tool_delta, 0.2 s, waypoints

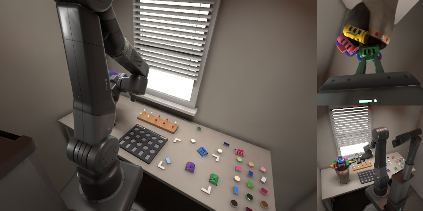R -242 350 698, -77 28 58, -45 41 -79, 23. Base. Camera 672, 4 56 83, 100 -6 0

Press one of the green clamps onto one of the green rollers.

R499499498501500500512 B500500500
